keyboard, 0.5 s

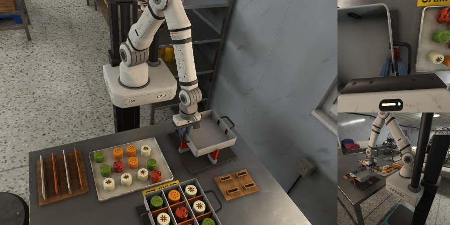R 136 834 786, 0 100 0, -91 0 -42, 20. Base. Camera 933, 5 67 74, 100 -8 0

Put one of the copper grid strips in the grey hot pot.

> a9 r99 e1
